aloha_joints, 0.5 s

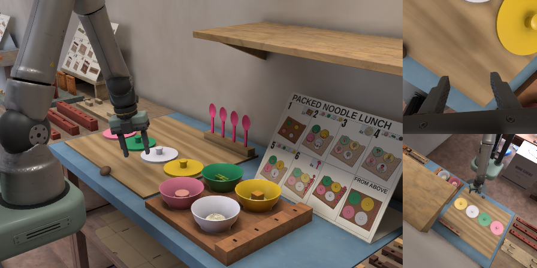R joints -16 20 8 135 -29 22 1, 391 117 102, 13 -9 -99, 73 -66 16, 56. Torso joints 500. Base. Camera -239 -1023 650, 57 74 -36, 79 -62 -2
[-0.282, 0.354, 0.132, 2.362, -0.500, 0.386, 0.023, 0.51, 0.500, 0.000, 0.000, 0.000]

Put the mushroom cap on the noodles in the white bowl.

[-0.866, 0.384, -0.120, 2.455, -0.883, 0.263, 1.056, 0.51, 0.500, 0.000, 0.000, 0.000]
